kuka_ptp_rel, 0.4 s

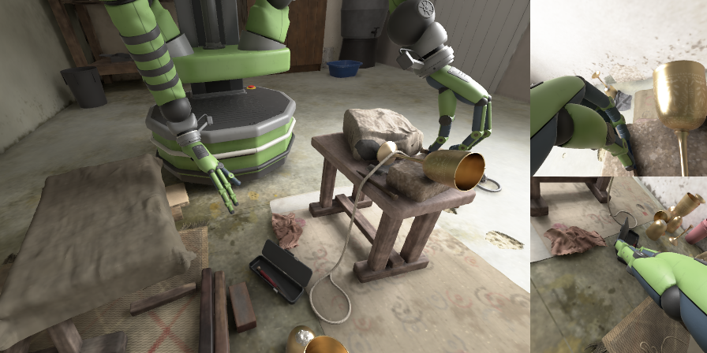R joints -9 73 -10 124 -1 -42 -23, 446 -109 139, -12 -7 -99, 89 44 -14, 31, tips 63 122 85, 27 162 112, 4 174 119. L joints 14 49 4 96 65 -35 -60, 731 380 340, 7 5 -100, -82 -57 -8, 17, tips 15 -25 146, 23 -57 144, 6 -58 144. Torso joints 16. Camera 1074 -86 584, -81 20 -56, 26 96 -4

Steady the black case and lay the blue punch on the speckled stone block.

R: GRIP(30.7)
L: PTP_REL {A1 -0.07, A2 0.15, A3 0.05, A4 1.42, A5 -4.71, A6 -2.36, A7 4.58}
L: GRIP(18.0)
